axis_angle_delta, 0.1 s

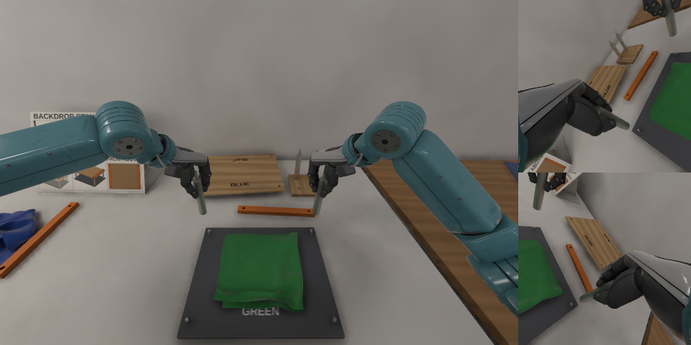R 559 -151 187, 0 0 -100, 90 43 0, 10, tips 15 34 124, 22 55 125, 4 61 126. L 558 149 187, 0 0 -100, -91 42 0, 11, tips 16 -33 124, 21 -60 125, 4 -58 125. Base. Head 0 36. Camera 186 0 506, 81 0 -58, 0 -100 0

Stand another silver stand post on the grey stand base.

right position: -0.1 0.0 -2.2; rotation: 0.84 -0.55 -0.01 0.9; gripper: 0.0; thumb: 0.0 1.5 -0.5; index: -0.1 -0.8 -0.3; middle: 0.1 -0.9 -0.4
left position: -0.1 -0.2 -2.3; rotation: -0.76 -0.65 0.00 0.6; gripper: 0.0; thumb: 0.2 -1.8 -0.6; index: -0.1 1.3 -0.5; middle: 0.1 0.6 -0.3
base: 0.0 0.0 0.0
